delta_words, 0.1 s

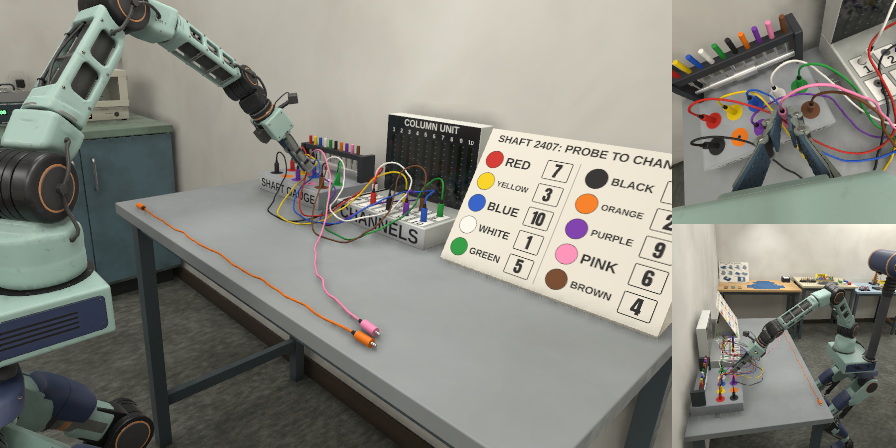R -76 296 1345, 54 76 35, 56 -1 -83, 12. Base. Camera 402, 1 33 95, 100 -3 0

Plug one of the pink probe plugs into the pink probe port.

R left 1 down 4 tipaway 0 close 12 B500500500
